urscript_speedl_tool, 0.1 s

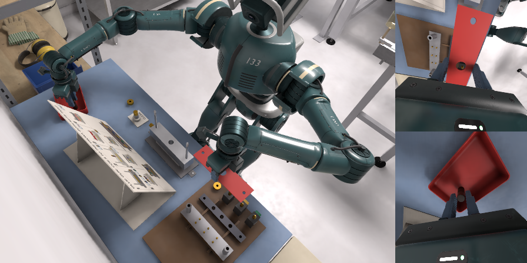R -447 932 748, -1 100 -1, 10 1 99, 22. L 121 770 375, 1 100 0, 74 0 67, 55. Base. Camera 984, 5 83 55, 100 -6 0

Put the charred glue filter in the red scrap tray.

speedl(in_tool([0.000, 0.000, 0.000, 0.00, 0.00, 0.00]), a=5) # right
rq_move(182) # right
speedl(in_tool([0.000, 0.000, 0.000, 0.00, 0.00, 0.00]), a=5) # left
rq_move(142) # left
set_base([0.000, 0.000, 0.00])
